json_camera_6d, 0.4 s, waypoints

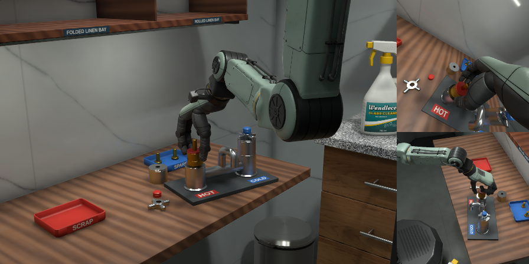R -8 49 1243, 1 96 28, -56 -23 80, 46, tips 19 23 149, 31 89 150, 8 89 150, -13 48 79. Camera 517, -1 -96 -29
{"arm": {"position": [-0.008, 0.049, 1.243], "rotation": [-0.829, 0.168, -0.533, -0.559, -0.228, 0.797], "gripper": 0.046, "thumb": [0.019, 0.023, 0.149], "index": [0.031, 0.089, 0.150], "middle": [0.008, 0.089, 0.150], "ring": [-0.013, 0.048, 0.079]}}

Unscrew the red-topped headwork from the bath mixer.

{"arm": {"position": [-0.008, 0.049, 1.243], "rotation": [-0.986, 0.062, -0.155, -0.166, -0.284, 0.944], "gripper": 0.046, "thumb": [0.019, 0.023, 0.149], "index": [0.031, 0.089, 0.150], "middle": [0.008, 0.089, 0.150], "ring": [-0.013, 0.048, 0.079]}}
